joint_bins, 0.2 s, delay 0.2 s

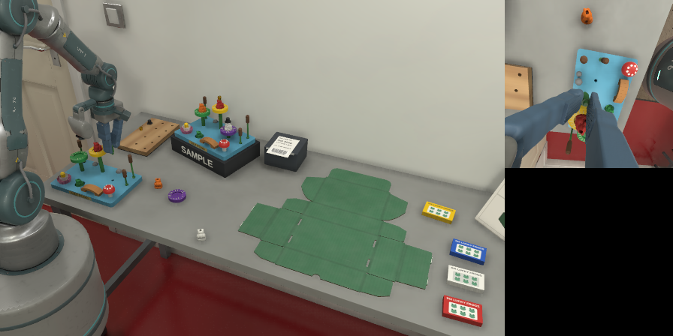R joints -10 17 123 5 42 -79, 441 89 125, -5 6 -100, -100 8 6, 11. Torso joints 134. Base. Camera -438 -874 901, 73 37 -57, 45 -89 -1

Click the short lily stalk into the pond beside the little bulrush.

127 137 135 128 113 122 0 128 128 128 128
